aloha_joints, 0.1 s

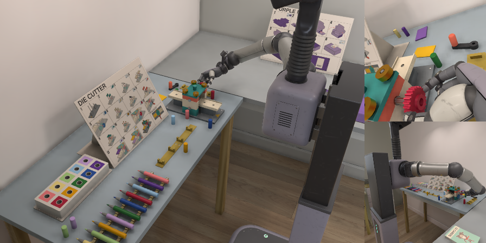R joints 97 68 43 66 9 -57 -21, 507 -316 85, -11 94 -33, 94 -1 -34, 21, tips 12 16 104, 12 62 106, 5 38 53, -8 36 47. Torso joints 759. Base. Camera -127 1102 1007, 38 -72 -59, -88 -47 0
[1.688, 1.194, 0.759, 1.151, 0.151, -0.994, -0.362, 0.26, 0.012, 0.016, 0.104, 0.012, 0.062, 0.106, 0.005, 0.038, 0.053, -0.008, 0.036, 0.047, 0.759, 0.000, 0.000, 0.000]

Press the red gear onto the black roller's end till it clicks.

[1.700, 1.199, 0.756, 1.186, 0.145, -0.965, -0.358, 0.07, 0.013, 0.024, 0.103, 0.013, 0.053, 0.104, 0.005, 0.038, 0.053, -0.008, 0.036, 0.047, 0.759, 0.000, 0.000, 0.000]
